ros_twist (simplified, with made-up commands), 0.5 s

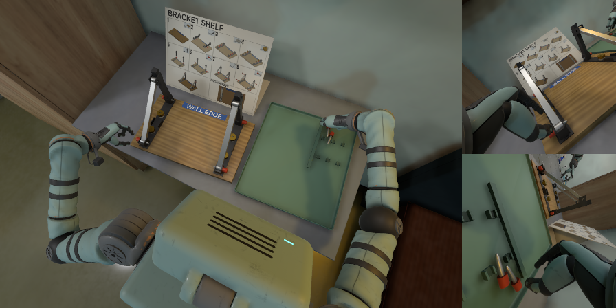R 702 -99 55, 42 10 -90, -22 98 1, 12, tips 13 22 104, 13 57 105, 6 36 62. L 314 514 108, 26 -23 -94, -97 -8 -25, 13, tips 13 -22 104, 13 -57 106, 6 -37 62. Base. Camera 175 -10 833, 31 22 -92, 46 -89 -5

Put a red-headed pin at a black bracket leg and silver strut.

right_twist: {linear: {x: -0.006, y: 0.004, z: 0.005}, angular: {x: 0.00, y: -0.01, z: 0.00}}
right_gripper: {position: 0.012}
right_thumb: {thumb_x: 0.000, thumb_y: 0.000, thumb_z: 0.000}
right_index: {index_x: 0.000, index_y: 0.000, index_z: 0.000}
right_middle: {middle_x: 0.000, middle_y: 0.000, middle_z: 0.000}
left_twist: {linear: {x: -0.007, y: 0.003, z: 0.000}, angular: {x: 0.00, y: -0.01, z: 0.00}}
left_gripper: {position: 0.012}
left_thumb: {thumb_x: 0.000, thumb_y: 0.000, thumb_z: 0.000}
left_index: {index_x: 0.000, index_y: 0.000, index_z: 0.000}
left_middle: {middle_x: 0.000, middle_y: 0.000, middle_z: 0.000}
cmd_vel: {linear: {x: 0.038, y: -0.022}, angular: {z: -0.001}}
